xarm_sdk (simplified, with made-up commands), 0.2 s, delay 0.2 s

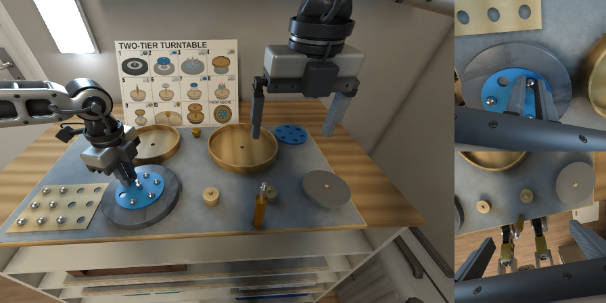R 384 -124 238, 0 0 -100, 0 -100 0, 110. L 454 224 55, 0 0 -100, 95 -30 0, 15. Base. Camera 124 -4 422, 75 -4 -66, -5 -100 0
right.set_servo_cartesian([384.4, -123.6, 237.6, -179.9, -0.1, -0.1])
right.set_gripper_position(850)
left.set_servo_cartesian([454.3, 223.8, 55.1, -179.9, 0.1, 72.7])
left.set_gripper_position(113)
base.move(0.0, 0.0, 0.0)

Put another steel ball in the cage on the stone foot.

right.set_servo_cartesian([384.4, -123.7, 237.6, -179.9, -0.1, -0.1])
left.set_servo_cartesian([455.0, 223.7, 54.6, -180.1, 0.1, 72.7])
left.set_gripper_position(206)
